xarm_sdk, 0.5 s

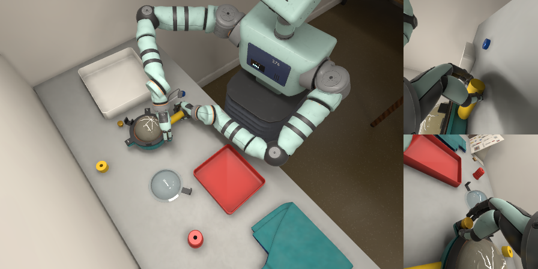R 526 -151 86, -1 -1 -100, 67 75 -2, 31, tips 13 18 104, 18 62 105, 3 62 105. L 405 -215 21, 36 -38 -85, 17 92 -34, 25, tips 15 -19 104, 20 -56 105, 6 -57 105. Base. Camera 810 274 979, -36 -32 -88, -67 74 1
right.set_servo_cartesian([526.2, -151.5, 86.4, -179.1, -0.2, 138.2])
right.set_gripper_position(332)
right.move_thumb(13.2, 17.9, 104.4)
right.move_index(18.4, 61.7, 105.4)
right.move_middle(3.1, 62.2, 105.0)
left.set_servo_cartesian([405.5, -214.6, 20.6, -158.0, 23.6, 178.7])
left.set_gripper_position(267)
left.move_thumb(14.8, -18.7, 104.3)
left.move_index(19.6, -56.3, 105.3)
left.move_middle(6.5, -57.1, 105.1)
base.move(0.0, 0.0, 0.0)

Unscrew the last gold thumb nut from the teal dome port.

right.set_servo_cartesian([528.1, -149.4, 87.3, -179.7, -0.1, 81.1])
right.set_gripper_position(338)
right.move_thumb(12.3, 17.1, 104.4)
right.move_index(17.4, 62.6, 105.0)
right.move_middle(3.1, 61.5, 104.9)
left.set_servo_cartesian([405.1, -214.8, 20.9, -157.9, 23.5, 178.7])
left.set_gripper_position(111)
left.move_thumb(22.9, -71.7, 66.3)
left.move_index(15.2, -21.3, 84.3)
left.move_middle(4.0, -34.3, 93.3)
